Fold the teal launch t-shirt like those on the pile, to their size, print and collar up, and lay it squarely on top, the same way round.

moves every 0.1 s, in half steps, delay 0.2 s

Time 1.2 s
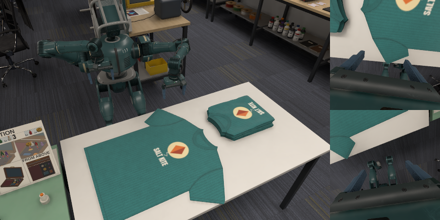C541 R410694533501600500405500468110e338653549 L511719529500600500405500468110e527675603

hold
B505498503
B517494510
B532489519
B544485526
B549484529
B547485528
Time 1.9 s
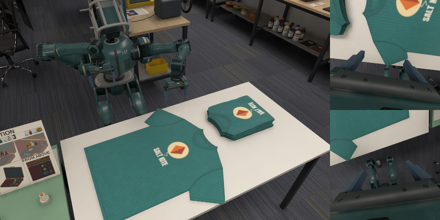C541 R415694521501600500407500463110e342653534 L517719522500600499407500463110e528675596

B537487522
B522492513
hold
hold
hold
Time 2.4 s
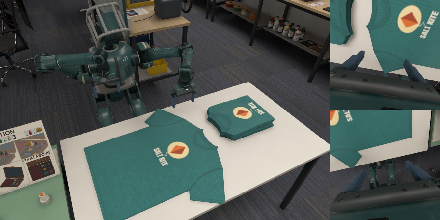C541 R423694504501600500410501457110e350653512 L524719512500600500410500457110e531675587

hold
hold
hold
R491520484500514500496 L504512502500514500496
R482542465500528500492 L510526503500530500492
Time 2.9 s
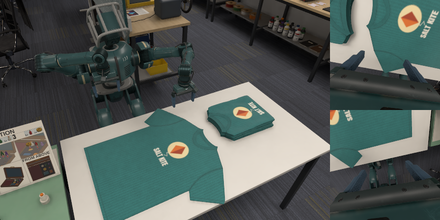C541 R423694505501600500410501457110e349653512 L524719513500600500410500457110e531675587

R478552456500536500500 L512532504500536500500
R479550459500536500495 L511530506500534500495
R478548461500534500500 L511530506500534500500
R479550459500534500496e485516494 L510530503500534500496
R479548459500534500500e487514495 L510530503500534500500
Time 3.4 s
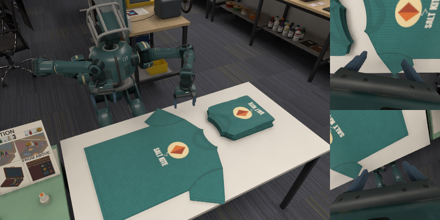C541 R418706494501600500401501486097e344658509 L527726514501600500401501486097e533680589

R479548459500534500496e488516493 L511530506500534500496
R479548459500534500500 L511530506500534500500
R479548459500534500496 L512532504500534500496
R479548459500534500500 L512530504500534500500
R479550459500534500496 L512530504500534500496e504510505
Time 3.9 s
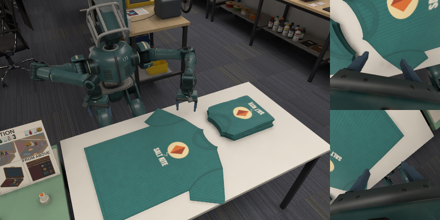C541 R412719483500600500402500518085e341663507 L530735515500600500402500518085e535684590

R481548460497534501500 L510530503500536500500e503506506
R482548458497536501496 L511530506500536500496
R480548457500536500500 L511530506500534500500
R479550459500534500496 L512530504500534500496
R479550459500534500500 L512530504500534500500
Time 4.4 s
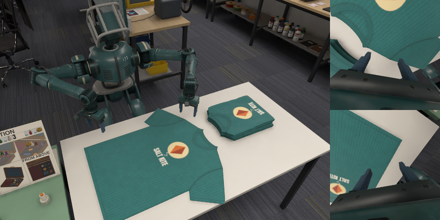C541 R407733472500600500413500549077e340669505 L533743516500600500413500549077e537687592

R479548459500534500495e498532487 L512530504500534500495
R479548459500534500500e498534487 L510530503500534500500
R479550459498534499496 L509530505500534500496
R481548460498534499500 L511532506500534500500
R479548459499534502496 L512530504500534500496
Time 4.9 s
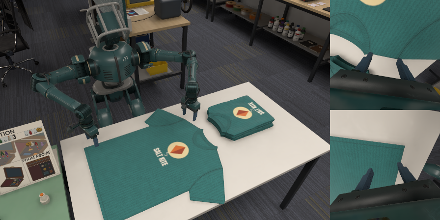C541 R401746460501600500433500575064e340677502 L536751517500600500433500575064e538692593

R480548457499534502500e507538488 L512530504500534500500
R482546461500532500500 L512528504499532502500
R487528477500520500500 L507518504500520500500
hold
R500500500
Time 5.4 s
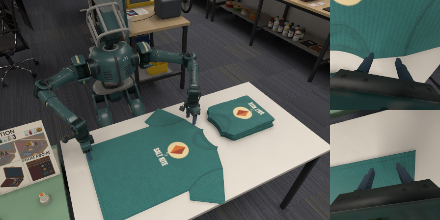C541 R397758451500600501457499590060e342685499 L538758518500600500457500590060e538695593

hold
R500504500 L498502499
R499520502 L497518501
R497538505 L497536505
R497548505 L497546505499498502500e502514501
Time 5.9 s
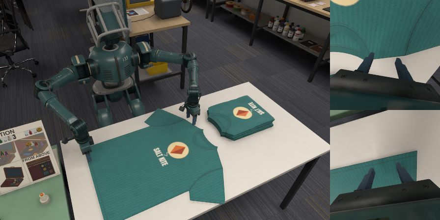C541 R396760451500600500457500590060e342685499 L538760518500600500457500590060e538696593

R497544505498500499500 L497544505e501512498
R498530504 L498530504
R499516502 L499516502
R502510501 L500508500
R502508501 L501508498
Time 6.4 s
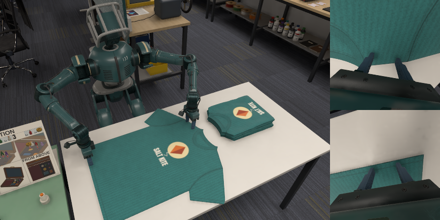C541 R396769452500600499457501590060e342689498 L537769519499600500456500590060e539699594

R500510500 L501508498
R500512500 L500508500
L500508500
hold
hold
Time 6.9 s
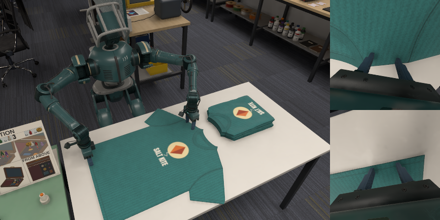C541 R396769452500600499457501590060e342689498 L538770519500600499456501590060e539699594

R500512500500500500492 L500508500503500499492
hold
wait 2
R500512500502498501494 L499508502502500501494
hold
R499512502500500500500
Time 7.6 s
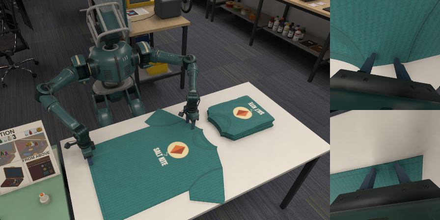C541 R396769452500600499457501590048e343689498 L537770519500600499456501590048e538699593

hold
R499512502501500498494 L502508501502500501494
hold
R498512499502500501500
hold
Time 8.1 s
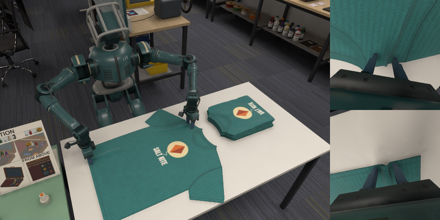C541 R396769452501600499457501590041e342689498 L538770519500600499457501590040e538699593

R497512501500500500493 L499508502500500500494
hold
L501508503503500499500
hold
R500514500502500501494 L501508503502500501494
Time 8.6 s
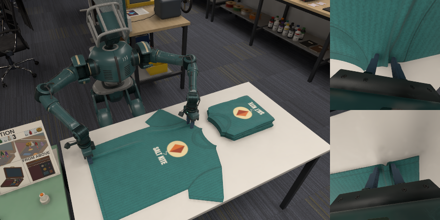C541 R396769452501600499457501590034e342689498 L537770519500600498457501590035e539699593

hold
hold
R497512501
R497512501500500500494 L500508500503500499493
hold
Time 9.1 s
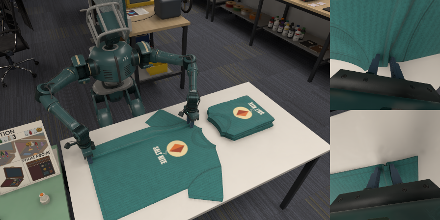C541 R396769452500600499457501590028e342689498 L537770519499600499457501590029e539700594

hold
hold
R499514502502500501493 L501508503502500501494
hold
hold
hold
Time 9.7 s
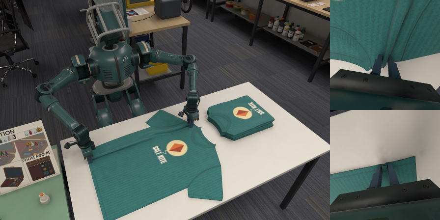C541 R396769452500600499457501590017e342689498 L537770519500600499457501590016e539699593

R497512501502500501493 L502508501501500498494
hold
L502508501502500501500
hold
hold
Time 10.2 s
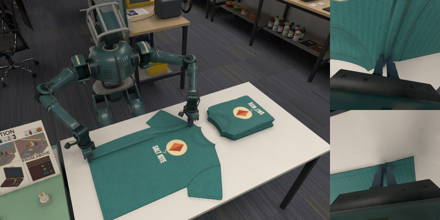C541 R396769452500600499457501590011e342689498 L537770519500600499457501590011e539699593

hold
R501502498500500500500 L501502498500500500500
hold
hold
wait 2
R500502500500500500495 L500502500500500500495
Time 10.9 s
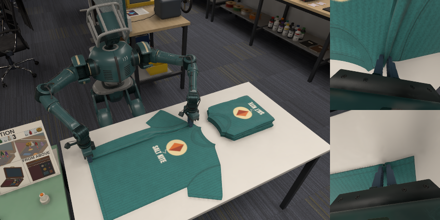C541 R396769451500600499457501590010e342689498 L537770519499600499457501590011e539700593

R500502500500500500495 L500502500500500500495
hold
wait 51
R498490499 L502490501
R496478500502500501500 L503476504503500499500
R496472500 L503468504
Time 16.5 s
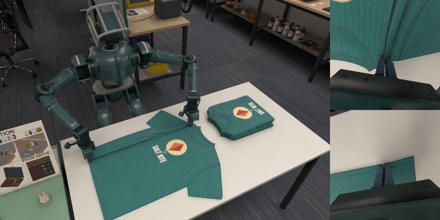C541 R396769451500600499457501590004e342689498 L538769519499600499457501590004e539699594

R496468500 L503466504501500498500
R495456504 L501454507
R494442508498500499500 L497442510498500499500
R494436511496500498500 L497434510496500498500
R494434511496500498500 L494434511496502498500e503470515
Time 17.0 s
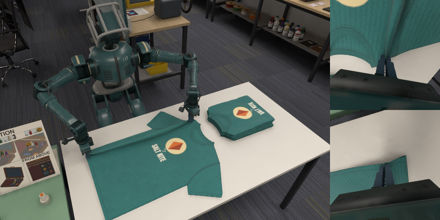C541 R395758452500600499457501590004e339685500 L538758521500600499457501590004e539695596

R494434511496500498500 L494434511496500498500
R495434509 L494436511496500498500
R495436509498500499500 L495436509496500498500
R495436509496500498500e487472516 L497436510
R494436511496500500500 L494434511498500499500
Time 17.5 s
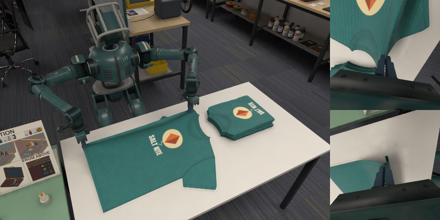C541 R394740455502600496457504590004e334678504 L536740523502600496457505590004e540688601

R494434511496500500500 L494434511496500498500
R495436509496500498500 L497436510496500498500e497472510
R495440509 L495440509496500498500
R497462505 L497462505
R499488502
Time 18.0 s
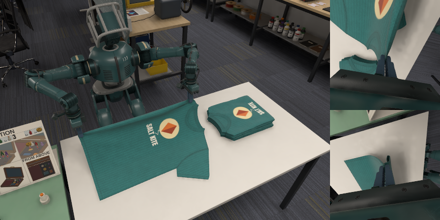C541 R392722458504600493457508590004e330672507 L535722526504600492457509590004e540682604

hold
hold
hold
hold
hold
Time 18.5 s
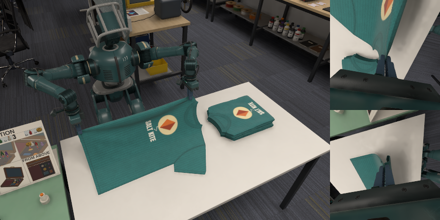C541 R392721458504600493457508590004e330671508 L535721526504600492457509590004e539682604

hold
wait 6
R492472519495500497500 L492472519496500498500
R483446536488500496500 L483446536491500495500
R478432545487500495500 L480432546489500494500
R479436543488500496500 L481434544489500494500
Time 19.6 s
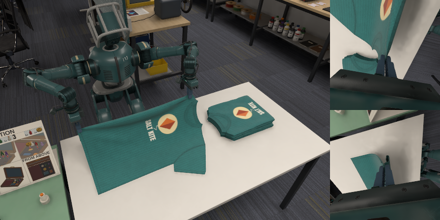C541 R390715462506599489457512589004e326671510 L533715530505599489457512590004e540681608

R481438540491500495500e465488531 L481438540491500495500
R480436541491500495500e470488531 L480436541490502497500
R481436544488500496500e470492530 L479434543488502496500
R481438544488500496500e471496528 L481438544489500494500
R479448548491500495500 L479450548491500495500
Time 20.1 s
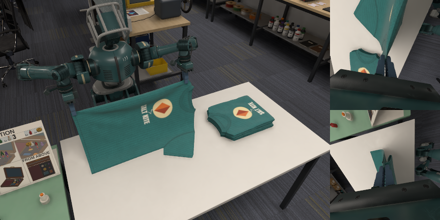C541 R385698473510597479458524588004e316668519 L528698541510597479459523588004e540678618

R474462552491502495500 L477460551493500496500
R473466554490500497500 L475466555491500495500e497496539
R475466555490500497500 L474464557491500495500
R474464557491500495500 L474466557491500495500
R475468555491500495500 L474468552490500497500
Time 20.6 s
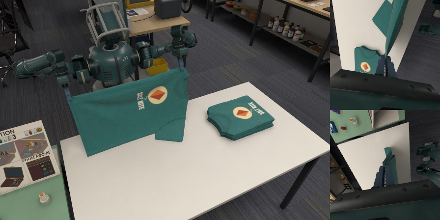C541 R378686487514594469460534585004e308671526 L521686556515594470460533585004e540677628

R479480543495500497500 L479478543492500498500
R485490533496500498500 L484490534496500498500
R488496527496500498500 L487496529498500499500
R487496529496500498500 L487496529496500498500
R486496531496500500500e492516502 L487496529496500498500
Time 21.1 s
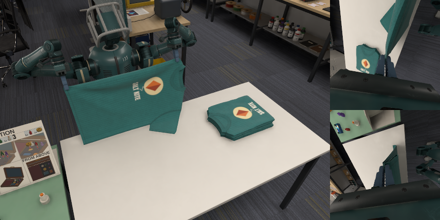C541 R373682499517592464461540583004e303675530 L516681567517592464461539583004e539678635

R488496527496500500500e495518497 L489496526496500498500
R492498514 L493498517
hold
R500500500
hold
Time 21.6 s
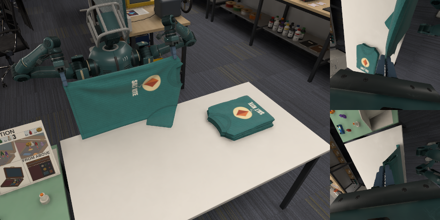C541 R370681504518590461461543582004e302677530 L513681572518591462461542582004e539680638

hold
hold
hold
hold
hold
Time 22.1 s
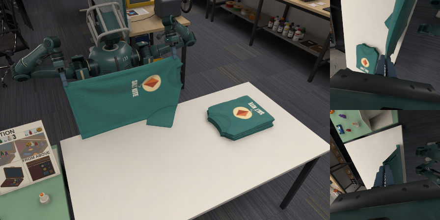C541 R370681504518591462461542582004e302677530 L513681572518591462461542582004e539680638

hold
hold
hold
hold
hold
